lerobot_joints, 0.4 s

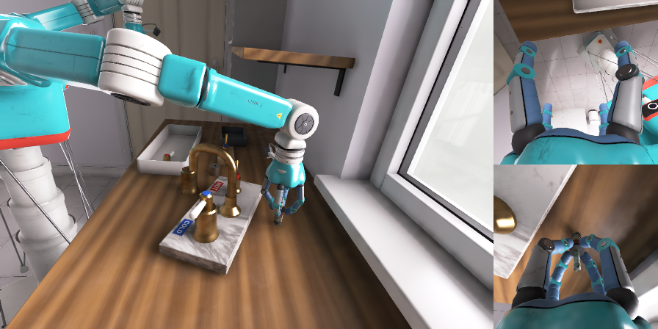R joints 60 82 -78 48 108 -74 41, 434 -695 49, 0 0 -100, 44 -90 0, 19, tips 0 -14 123, 16 0 123, 0 19 123, -16 0 123. L joints 108 42 -70 95 -68 98 -11, 412 74 298, 0 0 -100, 0 -100 0, 126, tips 0 73 123, 73 0 123, 0 -73 123, -73 0 123. Torso joints 403. Base. Camera 46 -966 379, 63 64 -44, 74 -67 9
{"right_j1.pos": 59.7, "right_j2.pos": 81.9, "right_j3.pos": -77.7, "right_j4.pos": 48.4, "right_j5.pos": 108.4, "right_j6.pos": -74.0, "right_j7.pos": 41.3, "right_grip.pos": 15, "right_thumb_x.pos": 0.0, "right_thumb_y.pos": -14.2, "right_thumb_z.pos": 122.9, "right_index_x.pos": 16.4, "right_index_y.pos": 0.0, "right_index_z.pos": 123.3, "right_middle_x.pos": 0.0, "right_middle_y.pos": 18.7, "right_middle_z.pos": 123.4, "right_ring_x.pos": -16.4, "right_ring_y.pos": 0.0, "right_ring_z.pos": 122.9, "left_j1.pos": 108.2, "left_j2.pos": 42.2, "left_j3.pos": -69.9, "left_j4.pos": 95.3, "left_j5.pos": -67.7, "left_j6.pos": 97.7, "left_j7.pos": -11.4, "left_grip.pos": 100, "left_thumb_x.pos": 0.0, "left_thumb_y.pos": 72.7, "left_thumb_z.pos": 123.1, "left_index_x.pos": 72.8, "left_index_y.pos": 0.0, "left_index_z.pos": 123.1, "left_middle_x.pos": 0.0, "left_middle_y.pos": -72.8, "left_middle_z.pos": 123.1, "left_ring_x.pos": -72.8, "left_ring_y.pos": 0.0, "left_ring_z.pos": 123.1, "t1.pos": 403.4, "forward.pos": 0.0, "left.pos": 0.0, "turn_left.pos": 0.0}

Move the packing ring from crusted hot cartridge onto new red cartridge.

{"right_j1.pos": 64.5, "right_j2.pos": 84.3, "right_j3.pos": -80.8, "right_j4.pos": 50.1, "right_j5.pos": 109.2, "right_j6.pos": -76.4, "right_j7.pos": 41.8, "right_grip.pos": 2, "right_thumb_x.pos": 0.0, "right_thumb_y.pos": -5.6, "right_thumb_z.pos": 119.6, "right_index_x.pos": 7.1, "right_index_y.pos": 0.0, "right_index_z.pos": 118.9, "right_middle_x.pos": 0.0, "right_middle_y.pos": 6.3, "right_middle_z.pos": 118.3, "right_ring_x.pos": -6.1, "right_ring_y.pos": 0.0, "right_ring_z.pos": 118.7, "left_j1.pos": 108.1, "left_j2.pos": 42.2, "left_j3.pos": -70.0, "left_j4.pos": 95.4, "left_j5.pos": -67.8, "left_j6.pos": 97.6, "left_j7.pos": -11.3, "left_grip.pos": 100, "left_thumb_x.pos": 0.0, "left_thumb_y.pos": 72.7, "left_thumb_z.pos": 123.1, "left_index_x.pos": 72.8, "left_index_y.pos": 0.0, "left_index_z.pos": 123.1, "left_middle_x.pos": 0.0, "left_middle_y.pos": -72.8, "left_middle_z.pos": 123.1, "left_ring_x.pos": -72.8, "left_ring_y.pos": 0.0, "left_ring_z.pos": 123.1, "t1.pos": 404.3, "forward.pos": -0.1, "left.pos": 0.0, "turn_left.pos": 0.0}
